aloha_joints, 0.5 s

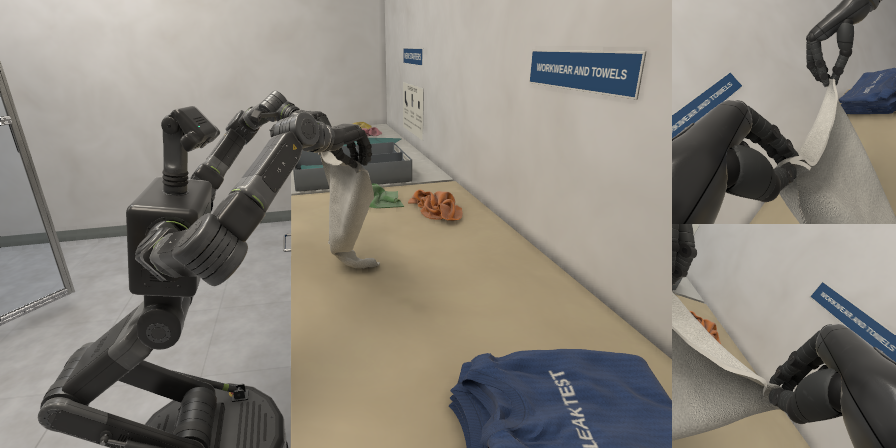R joints 136 57 -85 103 101 -49 17, 533 -146 1190, 42 36 -83, 64 54 55, 0, tips 15 38 124, 21 52 126, 4 52 126, -12 47 122, -28 49 109. L joints 148 50 -95 113 98 -41 33, 472 53 1188, 39 -39 -83, -58 59 -56, 0, tips 13 -39 123, 22 -54 126, 7 -55 127, -13 -48 121, -28 -49 109. Torso joints 165. Base. Camera 371 -1199 1458, 9 92 -37, 99 -12 -6
[2.581, 0.875, -1.656, 1.972, 1.708, -0.724, 0.579, 0.00, 0.013, -0.039, 0.123, 0.022, -0.054, 0.126, 0.007, -0.055, 0.127, -0.013, -0.048, 0.121, -0.028, -0.049, 0.109, 2.374, 0.993, -1.487, 1.798, 1.769, -0.852, 0.288, 0.00, 0.015, 0.038, 0.124, 0.021, 0.052, 0.126, 0.004, 0.052, 0.126, -0.012, 0.047, 0.122, -0.028, 0.049, 0.109, 0.165, 0.000, 0.000, 0.000]

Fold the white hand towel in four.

[2.627, 0.915, -1.564, 1.916, 1.769, -0.747, 0.536, 0.00, 0.019, -0.071, 0.107, 0.019, -0.033, 0.117, 0.005, -0.040, 0.120, -0.013, -0.048, 0.122, -0.028, -0.050, 0.109, 2.496, 1.008, -1.416, 1.869, 1.685, -0.895, 0.486, 0.00, 0.019, 0.073, 0.105, 0.019, 0.030, 0.116, 0.005, 0.041, 0.120, -0.012, 0.047, 0.122, -0.028, 0.049, 0.109, 0.164, 0.000, 0.000, 0.000]
